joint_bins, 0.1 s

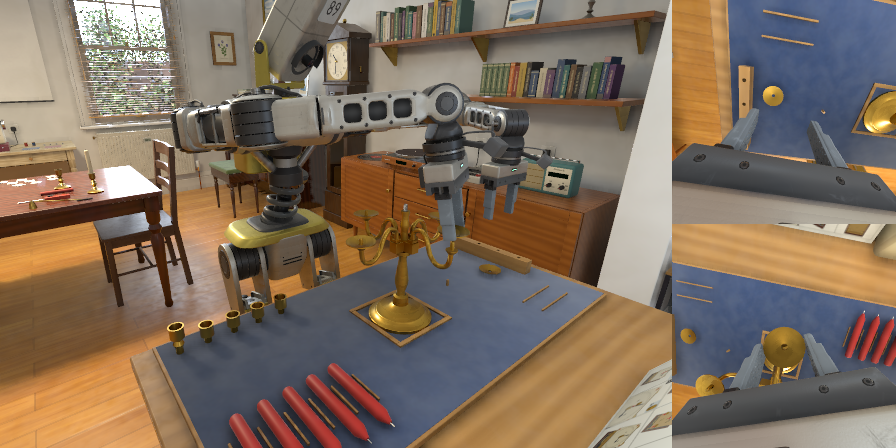R joints 97 -1 -89 59 -90 85 34, 536 69 1075, 17 10 -98, 45 -89 -1, 55. L joints 96 72 -97 101 -89 89 27, 425 377 1014, 0 0 -100, -3 -100 0, 69. Torso joints 465. Base. Camera 941 -453 1316, -78 52 -35, 56 83 -1

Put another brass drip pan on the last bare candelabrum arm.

128 129 127 129 128 127 128 104 128 128 128 128 128 128 128 159 128 128 128 128
